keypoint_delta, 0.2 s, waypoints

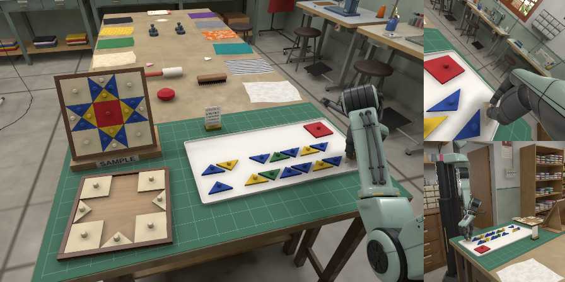R 454 543 619, 0 100 0, 88 0 47, 1, tips 19 40 148, 22 68 150, 8 53 84, -13 48 74. Base. Camera 583, 0 63 78, 100 0 0

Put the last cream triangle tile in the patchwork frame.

R492476499505499501497499498t501510497i502490497m500500496r500500497
